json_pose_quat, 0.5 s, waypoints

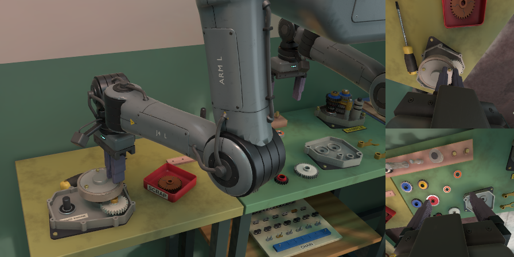R 428 -221 156, 0 0 -100, 0 -100 0, 94. L 297 319 102, 0 -1 -100, -96 -27 0, 14. Base. Camera -480 511 682, 78 -38 -50, -41 -91 5
{"right": {"position": [0.428, -0.221, 0.156], "rotation": [0.000, -1.000, 0.000, 0.000], "gripper": 0.094}, "left": {"position": [0.297, 0.319, 0.102], "rotation": [0.002, 0.797, -0.604, 0.001], "gripper": 0.014}, "base": [0.000, 0.000, 0.000]}

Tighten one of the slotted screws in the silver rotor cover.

{"left": {"position": [0.296, 0.319, 0.103], "rotation": [0.002, 0.993, -0.120, 0.003]}, "base": [0.000, 0.001, 0.000]}
